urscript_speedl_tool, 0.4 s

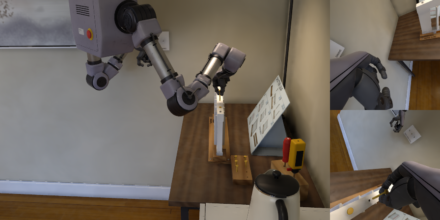R 234 566 1593, 12 98 17, -48 -9 87, 0, tips 14 41 124, 21 55 125, 5 45 65, -12 42 58, -28 40 52. L -130 547 2007, -13 99 -3, -80 -12 -58, 9, tips 15 -29 108, 22 -63 109, 5 -43 74, -11 -40 66, -27 -37 60. Base. Camera 853, -1 37 93, 100 3 0

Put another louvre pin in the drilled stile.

speedl(in_tool([0.002, -0.001, 0.012, 0.00, 0.00, 0.00]), a=5) # right
rq_move(254) # right
set_thumb([0.000, 0.000, 0.000]) # right
set_index([0.000, 0.000, 0.000]) # right
set_middle([0.000, 0.000, 0.000]) # right
set_ring([0.000, 0.000, 0.000]) # right
set_little([0.000, 0.000, 0.000]) # right
speedl(in_tool([0.000, 0.000, 0.000, 0.00, 0.00, 0.00]), a=5) # left
rq_move(231) # left
set_thumb([0.000, 0.000, 0.000]) # left
set_index([0.000, 0.000, 0.000]) # left
set_middle([0.000, 0.000, 0.000]) # left
set_ring([0.000, 0.000, 0.000]) # left
set_little([0.000, 0.000, 0.000]) # left
set_base([0.000, 0.000, 0.000])
